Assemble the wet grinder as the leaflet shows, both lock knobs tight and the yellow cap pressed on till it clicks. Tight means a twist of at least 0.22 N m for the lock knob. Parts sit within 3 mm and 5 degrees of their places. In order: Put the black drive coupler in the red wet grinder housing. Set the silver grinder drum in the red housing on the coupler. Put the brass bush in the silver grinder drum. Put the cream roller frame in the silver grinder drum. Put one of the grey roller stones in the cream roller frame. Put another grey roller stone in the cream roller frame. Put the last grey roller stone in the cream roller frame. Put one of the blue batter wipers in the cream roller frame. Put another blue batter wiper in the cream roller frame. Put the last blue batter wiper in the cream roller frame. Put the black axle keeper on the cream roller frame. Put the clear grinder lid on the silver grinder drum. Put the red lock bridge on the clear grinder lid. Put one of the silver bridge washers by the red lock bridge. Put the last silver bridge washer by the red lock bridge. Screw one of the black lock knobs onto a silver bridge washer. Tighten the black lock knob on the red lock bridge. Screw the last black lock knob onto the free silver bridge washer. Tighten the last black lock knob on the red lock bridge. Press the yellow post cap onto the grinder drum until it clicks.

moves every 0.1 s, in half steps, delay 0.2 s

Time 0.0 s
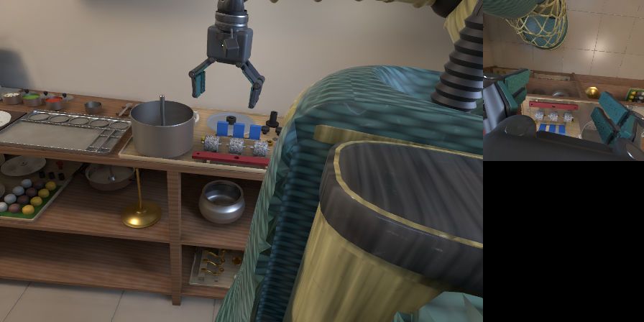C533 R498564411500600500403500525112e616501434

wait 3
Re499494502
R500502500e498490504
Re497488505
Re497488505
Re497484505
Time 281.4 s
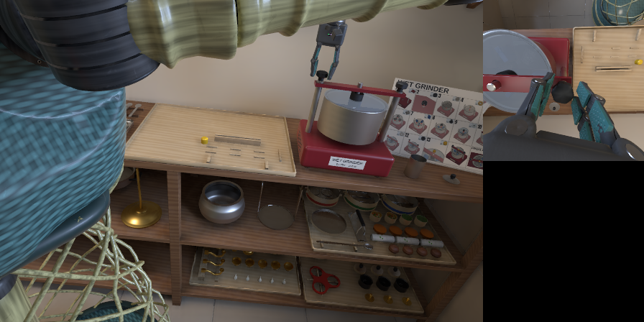C533 R576568502500600500406500535043e582493383

R500500500500502500460
R498498499500502500460
R498498499500500500460
R497500501500500500490
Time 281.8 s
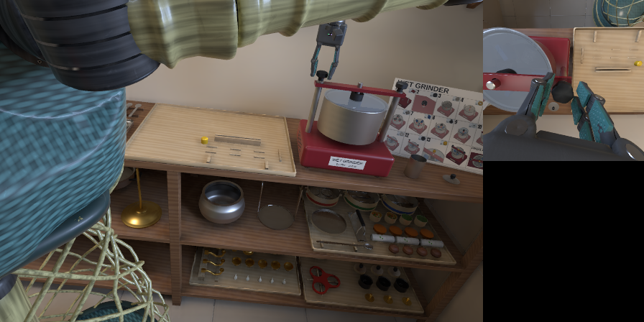C533 R576568502500600500406500535037e582493383

R497500501500508500490
R497500501500530500490
R497500501500556500500
R497500501500582500500e493478505
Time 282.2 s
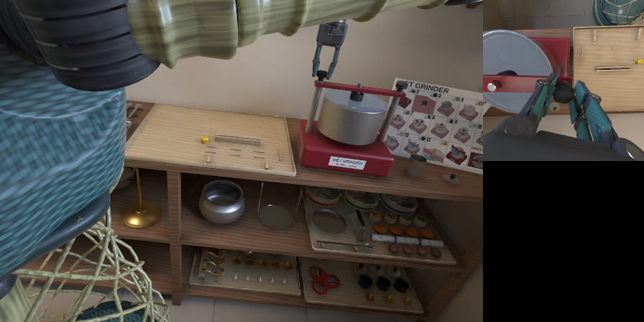C533 R576568502500600500408500539033e582493383

R497500501500598500500
R497500501500604500500
R498500499500604500500
R498500499500604500500
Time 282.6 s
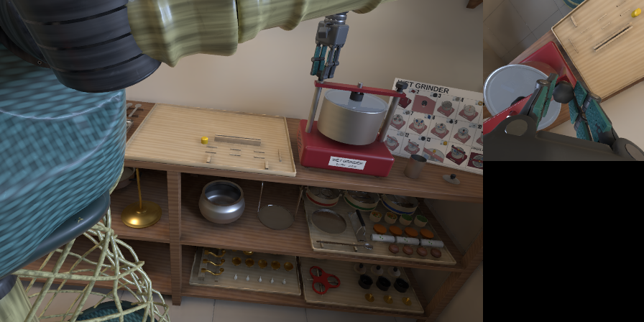C533 R576568502500600500450500586033e581489384

R498500499500606500500
R498500499500606500500
R499500497500604500500
R499500497500604500500
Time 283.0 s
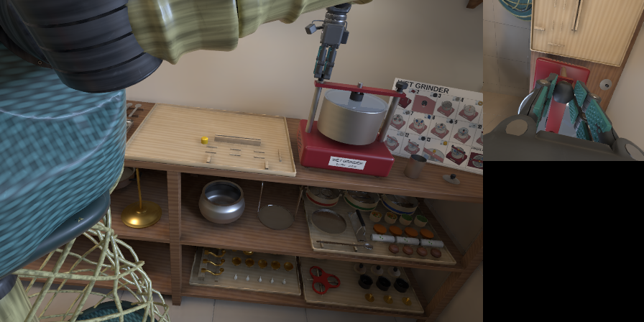C533 R576568502500600500527500596033e580485385

R497500496500606500500
R497500496500606500500
R497500496498606499500
R497500496498604499500
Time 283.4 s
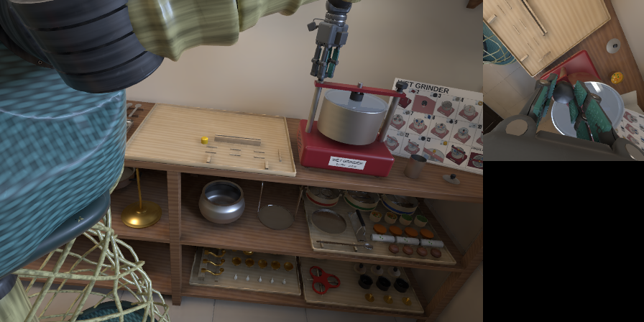C533 R576568502500600501587500548033e578480386

R497500496500604500500
R497500496498606499500
R495500497498606499500
R495500497498604499500
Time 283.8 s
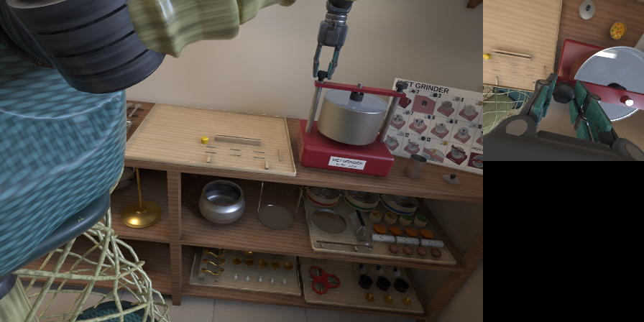C533 R576568502500600501596500472033e576475387

R495500497498604499500
R495500497500604500500
R495500497497604501500
R495500497497606501500
